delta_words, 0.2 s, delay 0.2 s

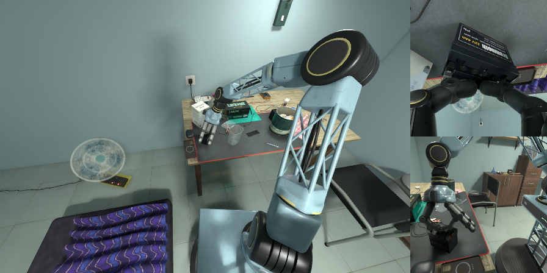R -4 656 647, -39 92 -3, -4 -5 -100, 3, tips 0 -15 157, 30 124 157, 0 11 160, -30 125 157. Base. Head 2 48. Camera 1497, 0 74 67, 100 0 0

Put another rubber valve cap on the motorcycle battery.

R close 2t500501499i500497503m500495497r500497503 B500500500 E500500
